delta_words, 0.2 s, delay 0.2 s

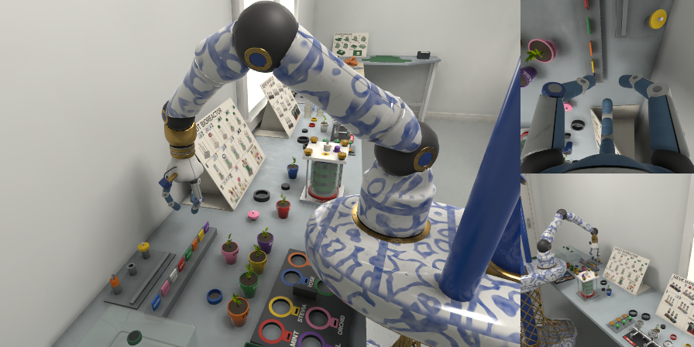R -204 466 687, -5 100 1, -69 -4 72, 40, tips 0 -28 147, 24 14 147, -24 14 147. Base. Camera 602, -1 48 88, 100 2 0

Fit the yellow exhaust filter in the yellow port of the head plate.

R left 97 down 36 near 48 tipaway 2 ccw 20 tipleft 2 close 1i500500500m500500500 B500500500
